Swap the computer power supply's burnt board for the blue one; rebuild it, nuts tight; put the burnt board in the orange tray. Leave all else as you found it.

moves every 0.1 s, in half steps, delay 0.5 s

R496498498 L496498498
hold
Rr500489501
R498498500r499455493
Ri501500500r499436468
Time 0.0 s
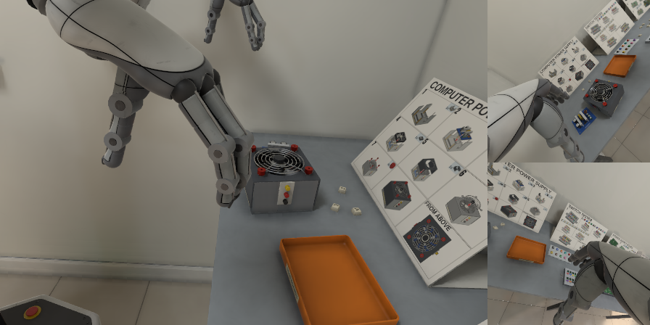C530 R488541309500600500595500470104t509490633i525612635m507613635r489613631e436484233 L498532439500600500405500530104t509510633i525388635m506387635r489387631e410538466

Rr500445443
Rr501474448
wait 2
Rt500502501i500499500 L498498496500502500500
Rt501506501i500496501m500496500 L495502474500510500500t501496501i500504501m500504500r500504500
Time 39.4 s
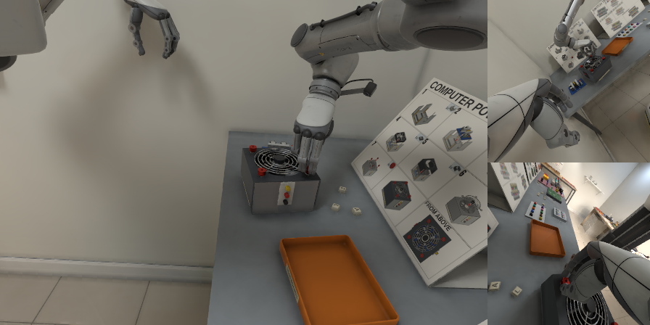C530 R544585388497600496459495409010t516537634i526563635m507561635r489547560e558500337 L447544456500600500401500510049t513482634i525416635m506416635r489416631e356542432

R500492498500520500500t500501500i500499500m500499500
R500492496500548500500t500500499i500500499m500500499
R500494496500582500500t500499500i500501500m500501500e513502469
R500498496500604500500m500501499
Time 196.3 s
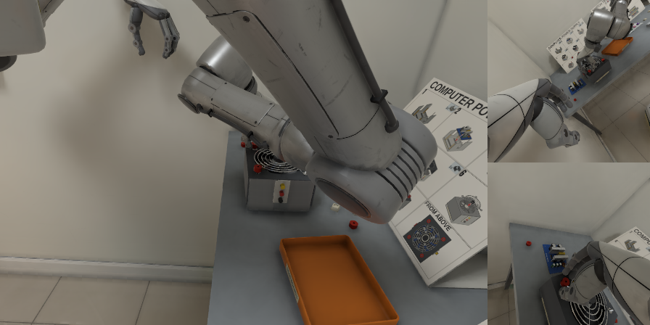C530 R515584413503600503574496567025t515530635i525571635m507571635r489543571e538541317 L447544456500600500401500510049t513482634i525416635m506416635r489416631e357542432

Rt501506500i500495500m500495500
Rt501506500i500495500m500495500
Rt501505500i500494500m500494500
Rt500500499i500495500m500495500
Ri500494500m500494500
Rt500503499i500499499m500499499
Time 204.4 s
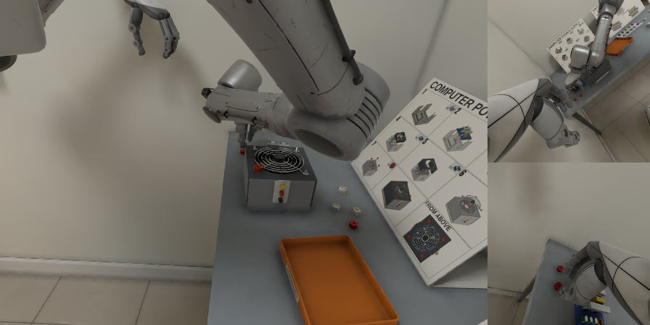C530 R510598446501600505533495594025t515530634i526571635m506571635r489543571e534535338 L447544456500600500401500510049t513482634i525416635m506416635r489416631e356542432

R500452498e512478510
R500472498e506486508
R500488498e502492506
hold
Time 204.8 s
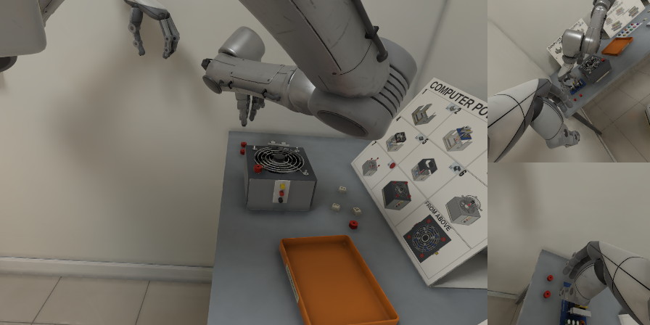C530 R510581446501600505533495594025t515530634i526571635m506571635r489543571e541527340 L447544456500600500401500510049t513482634i525416635m506416635r489416631e356542432

hold
hold
R498498494500502500500
R490500488502504498500e486522493
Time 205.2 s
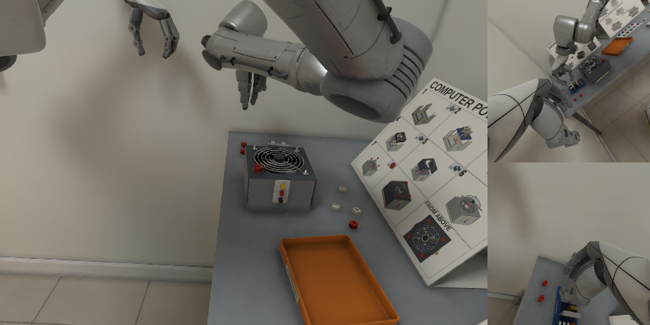C530 R510571446501600504533495594025t515530634i526571635m506571635r489543571e543523341 L447544456500600500401500510049t513482634i525416635m506416635r489416631e356542432

R481502477504508498500e473548483
R475502465506516498500e457570472
R476498453508524498500e441584464
R485494437508532498500e426594451
R497492422508542498500e410598442
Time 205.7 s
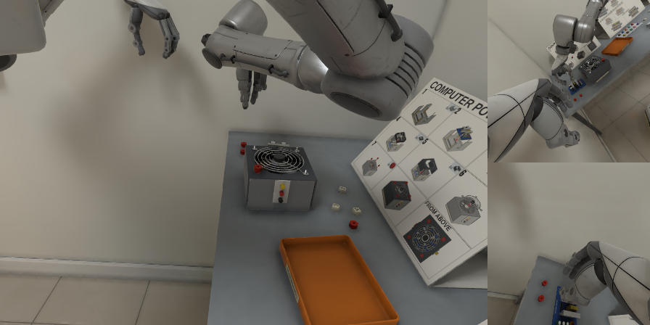C530 R510571446501600504533496594025t515530634i526571635m506571635r489543571e543522341 L447544456500600500401500510049t513482634i525416635m506416635r489416631e356542432

R514492404506552500500e399594436
R527492385502560502500e391586432
R537496371498564504500e389574431
R538502363494566504500e392558438
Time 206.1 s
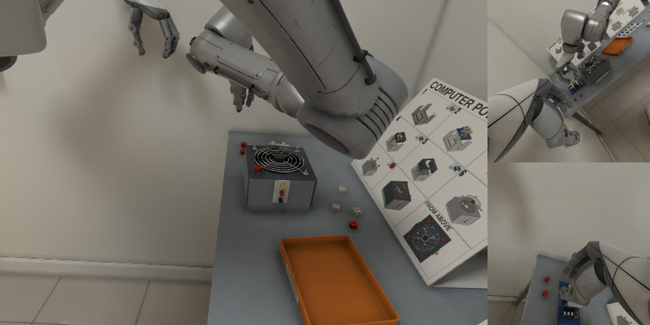C530 R506571440503600508543492590025t515530634i526571635m506571635r489543571e535536335 L447544456500600500401500510049t513482634i525416635m506416635r489416631e356542432

R533506365490562504500e402542446
R525508379488554502500e418530457
R516508405490542502500e439518472
R508504440492526502500e465510487
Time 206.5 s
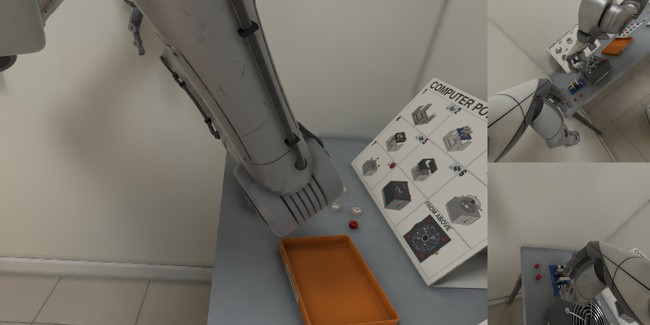C530 R508569422505599511571489569025t515530634i526571635m506571635r489543571e516555321 L447544456500600500401500510049t513482634i525416635m506416635r489416631e357542432

R503502472
hold
R500500498498502498500
hold
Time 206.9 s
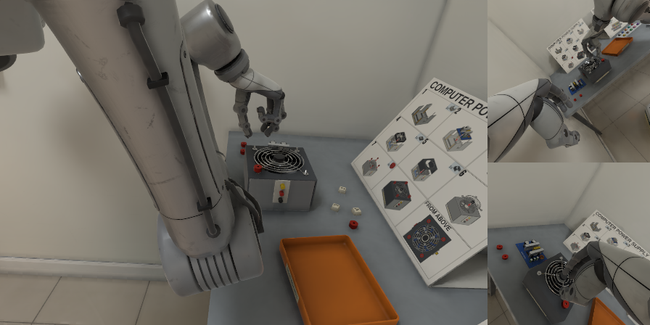C530 R515570395504600505594494534025t515530634i526571635m506571635r489543571e496565308 L447544456500600500401500510049t513482634i525416635m506416635r489416631e357542432

R500498498500500500500
R500512498
R500526496
R500530496
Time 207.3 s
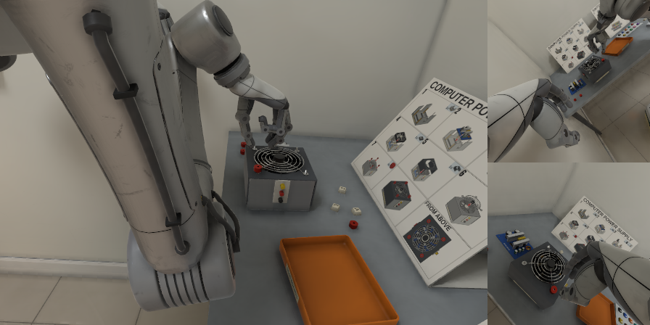C530 R516571387504600501597496523025t515530634i526571635m506571635r489543571e491566305 L447544456500600500401500510049t513482634i525416635m506416635r489416631e357542432

R500524498
R500514498
hold
R500500496
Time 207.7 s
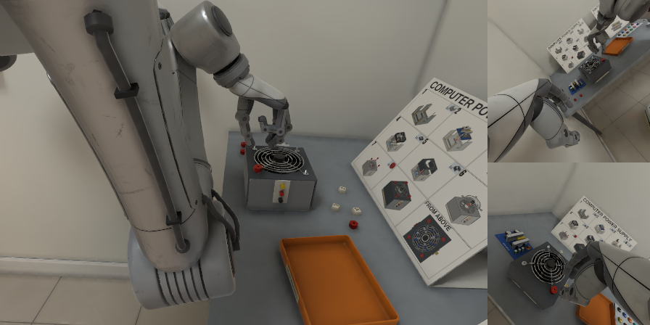C530 R516571387504600501597496523025t515530634i526571635m506571635r489543571e491566305 L447544456500600500401500510049t513482634i525416635m506416635r489416631e357542432

hold
hold
hold
hold
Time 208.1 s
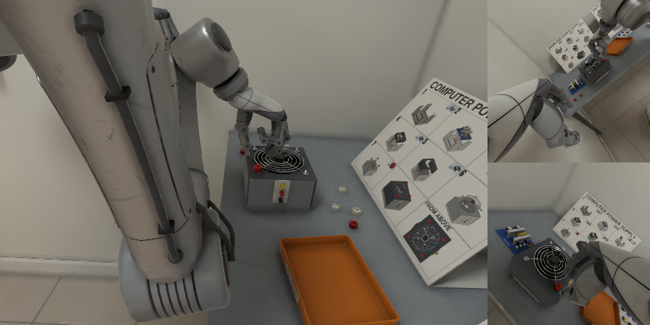C530 R516577387504600501597496523025t515530634i526571635m506571635r489543571e489567303 L447544456500600500401500510049t513482634i525416635m506416635r489416631e357542432

R502516498
R502530498
R500534498
R500528496
R500516496
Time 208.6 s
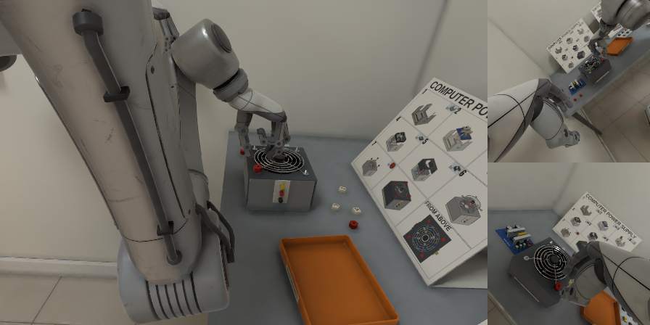C530 R516577387504600501597496523025t515530634i526571635m506571635r489543571e489567302 L447544456500600500401500510049t513482634i525416635m506416635r489416631e357542432

hold
hold
R500500498500498500500t500501500i500498500m500498500
R500502498500496500500t501504500i500495500m500495500
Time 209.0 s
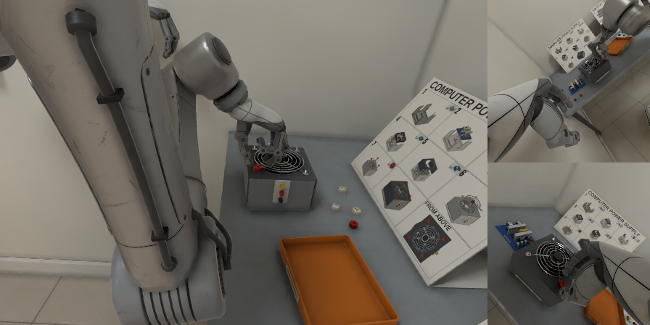C530 R516583387504600501597496523025t515530634i526571635m506571635r489543571e488567300 L447544456500600500401500510049t513482634i525416635m506416635r489416631e357542432

R500502498502494500500i500495500
R500500498502494500500t501504500i500495500m500495500e514498493
R500498498500492500500t501503500i500495500m500495500
R500498498500484500500t500501500i500495500m500495500
R500500496500464500500t500501499i500499499m500499499
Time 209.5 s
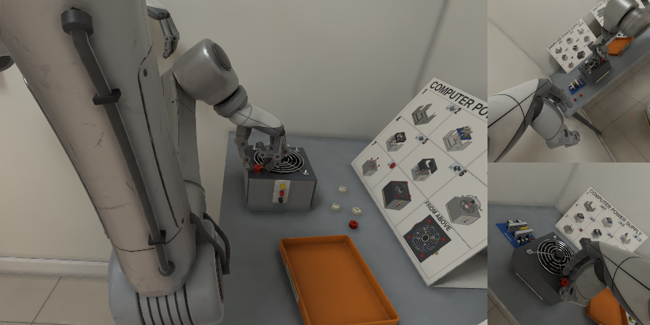C530 R516584387504600501597496524024t515531634i526570635m506570635r489543571e488567299 L447544456500600500401500510049t513482634i525416635m506416635r489416631e357542432

R500500496500440500500t500506499i499499499m500499499r500500498
R502498496500416500500t501510497i499497498m500498498r500500497e599468424
R502498496502398502500t501510497m500497498r500500497
R504498496502390502500t501510497i499495499m500496498r500500497
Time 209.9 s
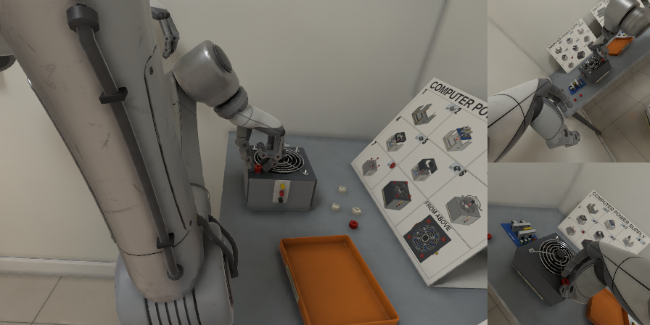C530 R516584387504600501596496529014t516534634i526564636m506564636r489543571e490567297 L447544456500600500401500510049t513482634i525416635m506416635r489416631e357542432

R502498498502386502500t500509498r500500497e657404440
R502498498502386502500t500509498r500500497
R502500498500388504500t500509497r500500497
R500498498500388504500t500510497r500501497
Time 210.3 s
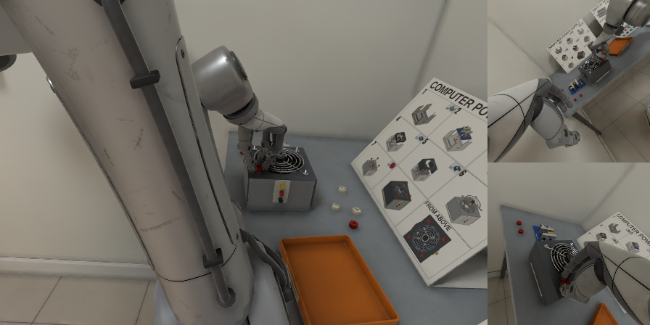C530 R516585387504600502571496570011t516536634i525563635m506563634r489543569e502564287 L447544456500600500401501510049t513482634i525416635m506416635r489416631e357542432

R500498498500388504500t500510497r500501497
R502500498500388504500t500510497e606352594
R504500498500390504500t500510497r500501498
R502498498498390504500t500509497e535430616
